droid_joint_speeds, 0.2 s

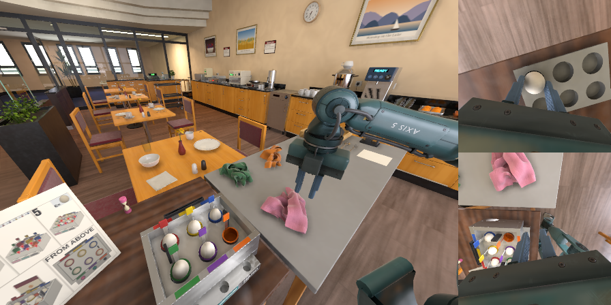R joints 115 76 -92 127 -71 104 -70, 322 -305 314, -1 1 -100, -84 -54 1, 22. L joints 76 78 -123 36 -58 52 -149, 293 793 45, 5 21 -98, 98 -20 0, 41. Torso joints 431. Base. Camera 115 -30 584, 82 -29 -49, -33 -94 0

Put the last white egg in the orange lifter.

[0.00, 0.00, 0.00, 0.00, 0.00, 0.00, 0.00, 0.80, 0.04, 0.02, 0.00, 0.03, -0.05, 0.01, 0.02, 0.65, 0.000, 0.000, 0.000, 0.00]
